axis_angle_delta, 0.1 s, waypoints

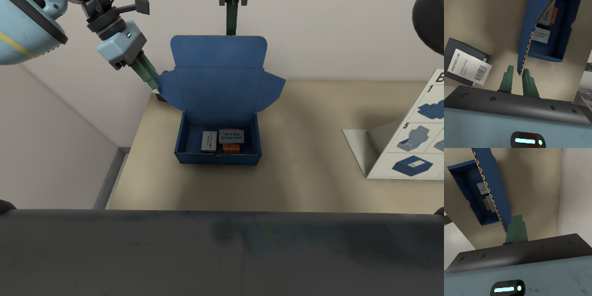R 593 -15 290, 10 -1 -99, 99 -1 10, 0. L 568 192 189, -4 -36 -93, -100 2 3, 20. Base. Head 1 60. Camera 201 1 450, 51 1 -86, 1 -100 0

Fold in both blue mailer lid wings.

right position: 0.0 0.0 0.0; gripper: 0.4
left position: 0.0 0.0 0.1; rotation: -0.52 -0.58 0.63 0.1; gripper: 0.9
base: 0.0 0.0 0.0
head: 0.5 -0.2
